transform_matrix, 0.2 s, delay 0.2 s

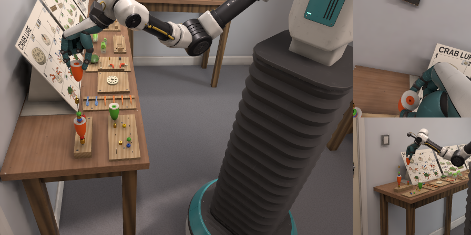R 566 -455 251, 21 14 -97, 57 -82 0, 17, tips 15 25 124, 15 69 125, 6 45 62, -10 43 56, -22 42 51. Base. Camera 949 247 691, -61 -49 -62, -69 72 10
matrix: 0.793 0.571 0.210 0.566 0.553 -0.821 0.145 -0.455 0.255 0.001 -0.967 0.251; gripper: 0.017; thumb: 0.015 0.025 0.124; index: 0.015 0.069 0.125; middle: 0.006 0.045 0.062; ring: -0.010 0.043 0.056; little: -0.022 0.042 0.051
base: 0.000 0.000 0.000

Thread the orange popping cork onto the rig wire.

matrix: 0.794 0.571 0.211 0.565 0.552 -0.821 0.145 -0.455 0.256 0.001 -0.967 0.240; gripper: 0.001; thumb: 0.016 0.036 0.122; index: 0.016 0.059 0.123; ring: -0.010 0.043 0.055
